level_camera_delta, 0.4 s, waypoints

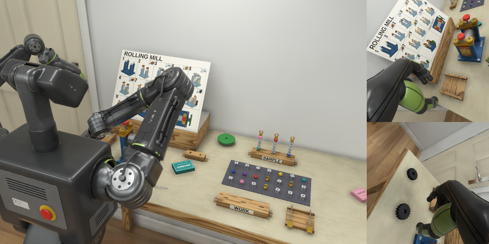R -326 733 994, 17 94 29, -86 0 51, 34, tips 15 13 124, 15 81 125, 6 43 75, -10 40 66, -21 39 60. L -428 549 1162, 0 100 0, -91 0 -42, 35, tips 15 -22 124, 24 -71 125, 6 -72 125, -10 -40 66, -21 -39 59. Base. Camera 821, 1 51 86, 100 -2 0

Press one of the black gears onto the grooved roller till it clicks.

R499522499501500500501t500499500i500501500m500500500r500500500l500500500 L500500500500500500501t500500500i500500500m500500500r500500500l500500500 B500500500
